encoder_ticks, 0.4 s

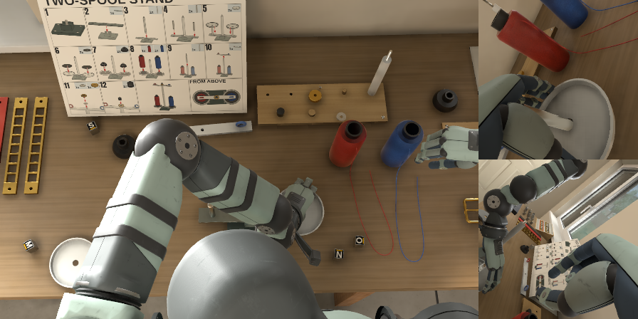R joints 131 92 47 111 45 -48 -129, 381 -284 1072, 8 42 -90, 19 88 43, 7, tips 13 25 104, 13 53 106, 6 36 62, -9 33 55. L joints 87 -12 44 100 35 49 -17, 371 -92 821, 4 -2 -100, -86 51 -4, 81, tips 13 19 99, 18 -95 101, 4 -94 103, -11 -89 102. Torso joints 826. Base. Camera 77 30 1935, 35 0 -94, -3 -100 -1
3535,3091,2585,3309,2561,1507,582,7,13,25,104,13,53,106,6,36,62,-9,33,55,3033,1910,2552,3187,2452,2607,1858,81,13,19,99,18,-95,101,4,-94,103,-11,-89,102,826,0,0,2048

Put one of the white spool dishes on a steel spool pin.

3534,3092,2585,3308,2561,1506,582,8,13,25,104,13,53,106,5,37,61,-9,33,55,3023,1905,2541,3175,2437,2608,1852,81,12,17,99,18,-93,101,4,-93,103,-11,-89,102,826,0,0,2048
